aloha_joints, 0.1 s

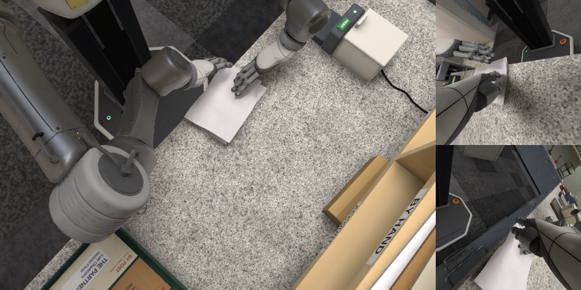R joints 87 30 -130 132 8 -43 52, 358 -2 53, 31 -17 -94, -22 95 -24, 39, tips 30 105 101, 29 155 104, 5 165 110, -19 156 105. L joints 82 56 -132 121 42 -10 -29, 473 174 18, 41 -3 -91, 61 75 25, 39, tips 30 -105 101, 29 -155 104, 4 -166 110, -19 -156 105. Torso joints 850. Camera 623 -233 953, -15 17 -97, 75 66 -1
[1.437, 0.970, -2.303, 2.114, 0.730, -0.175, -0.513, 0.38, 0.030, -0.105, 0.101, 0.029, -0.155, 0.104, 0.004, -0.166, 0.110, -0.019, -0.156, 0.105, 1.511, 0.522, -2.277, 2.303, 0.132, -0.744, 0.900, 0.38, 0.030, 0.105, 0.101, 0.029, 0.155, 0.104, 0.005, 0.165, 0.110, -0.019, 0.156, 0.105, 0.850]

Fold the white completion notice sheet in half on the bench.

[1.434, 0.969, -2.302, 2.113, 0.728, -0.176, -0.513, 0.38, 0.030, -0.104, 0.101, 0.029, -0.155, 0.104, 0.004, -0.166, 0.110, -0.019, -0.156, 0.105, 1.476, 0.510, -2.281, 2.271, 0.111, -0.743, 0.897, 0.38, 0.030, 0.105, 0.101, 0.029, 0.154, 0.104, 0.005, 0.165, 0.110, -0.019, 0.156, 0.105, 0.851]
